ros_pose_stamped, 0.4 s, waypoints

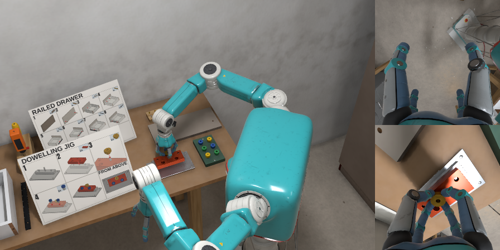R 481 -133 68, 0 -1 -100, -65 76 -1, 22, tips 0 -17 123, 19 0 123, 0 18 123, -17 0 122. L 310 371 347, 0 0 -100, 0 -100 0, 126, tips 0 73 123, 73 0 123, 0 -73 123, -73 0 123. Base. Camera -104 1069 1560, 26 -66 -70, -94 -32 -5
right_pose: {position: {x: 0.4806, y: -0.1328, z: 0.0682}, orientation: {x: 0.345, y: -0.939, z: 0.003, w: 0.000}}
right_gripper: {position: 0.0216}
right_thumb: {thumb_x: 0.0000, thumb_y: -0.0169, thumb_z: 0.1232}
right_index: {index_x: 0.0186, index_y: 0.0000, index_z: 0.1229}
right_middle: {middle_x: 0.0000, middle_y: 0.0182, middle_z: 0.1227}
right_ring: {ring_x: -0.0166, ring_y: 0.0000, ring_z: 0.1225}
left_pose: {position: {x: 0.3097, y: 0.3713, z: 0.3473}, orientation: {x: 1.000, y: 0.000, z: -0.001, w: 0.000}}
left_gripper: {position: 0.1261}
left_thumb: {thumb_x: 0.0000, thumb_y: 0.0727, thumb_z: 0.1231}
left_index: {index_x: 0.0728, index_y: 0.0000, index_z: 0.1231}
left_middle: {middle_x: 0.0000, middle_y: -0.0728, middle_z: 0.1231}
left_ring: {ring_x: -0.0728, ring_y: 0.0000, ring_z: 0.1231}
base: {forward: 0.0000, left: 0.0000, turn_left: 0.000}

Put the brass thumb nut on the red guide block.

right_pose: {position: {x: 0.4805, y: -0.1325, z: 0.0668}, orientation: {x: -0.100, y: -0.995, z: 0.001, w: -0.001}}
right_gripper: {position: 0.0074}
right_thumb: {thumb_x: 0.0000, thumb_y: -0.0049, thumb_z: 0.1174}
right_index: {index_x: 0.0016, index_y: 0.0000, index_z: 0.1148}
right_middle: {middle_x: 0.0020, middle_y: 0.0012, middle_z: 0.1147}
right_ring: {ring_x: -0.0021, ring_y: 0.0000, ring_z: 0.1155}
left_pose: {position: {x: 0.3100, y: 0.3717, z: 0.3477}, orientation: {x: 1.000, y: 0.000, z: -0.001, w: 0.000}}
base: {forward: 0.0001, left: 0.0000, turn_left: -0.001}
